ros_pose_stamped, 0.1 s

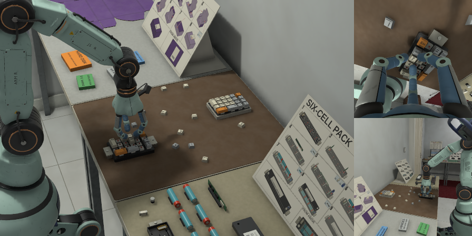R 289 -29 45, 1 -1 -100, -3 -100 1, 23, tips 0 -20 146, 17 10 146, -17 10 146. Base. Camera -119 -1418 1199, 30 74 -61, 93 -37 1
pose: {position: {x: 0.2891, y: -0.0286, z: 0.0455}, orientation: {x: 1.000, y: -0.015, z: 0.003, w: 0.005}}
gripper: {position: 0.0233}
thumb: {thumb_x: 0.0000, thumb_y: -0.0197, thumb_z: 0.1462}
index: {index_x: 0.0171, index_y: 0.0096, index_z: 0.1463}
middle: {middle_x: -0.0170, middle_y: 0.0097, middle_z: 0.1463}
base: {forward: 0.0000, left: 0.0000, turn_left: 0.000}

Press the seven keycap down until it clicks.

pose: {position: {x: 0.2891, y: -0.0286, z: 0.0465}, orientation: {x: 1.000, y: -0.015, z: 0.003, w: 0.005}}
gripper: {position: 0.0228}
thumb: {thumb_x: 0.0000, thumb_y: -0.0184, thumb_z: 0.1462}
index: {index_x: 0.0152, index_y: 0.0087, index_z: 0.1463}
middle: {middle_x: -0.0153, middle_y: 0.0088, middle_z: 0.1463}
base: {forward: -0.0001, left: 0.0000, turn_left: 0.000}
